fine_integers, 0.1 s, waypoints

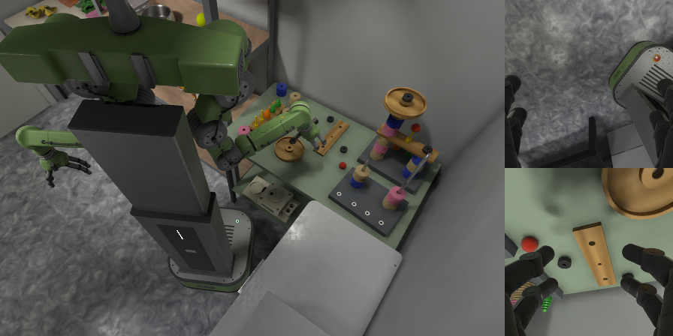R 300 -489 884, 28 -32 -91, 74 67 -1, 65, tips 18 -41 147, 18 40 146, -18 41 146, -18 -41 146. L 11 509 890, 0 0 -100, 51 -86 0, 126, tips 18 74 147, 18 -74 147, -18 -74 147, -18 74 147. Base. Camera -546 -357 1942, 53 9 -84, 12 -99 -3
30008,-48882,88443,11062,24978,-2546,6483,1842,-4059,14661,1842,4024,14609,-1842,4134,14643,-1842,-4136,14636,1121,50870,88963,30269,8324,-22,12610,1843,7399,14658,1842,-7407,14654,-1842,-7407,14654,-1842,7407,14654,0,0,0

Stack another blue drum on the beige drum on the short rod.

35362,-43195,86443,8768,25745,-1916,6476,1842,-4024,14607,1842,3978,14627,-1842,4179,14648,-1842,-4171,14638,1118,50757,89021,30371,8146,2,12610,1843,7400,14657,1842,-7408,14653,-1842,-7408,14654,-1842,7408,14653,-10,29,10
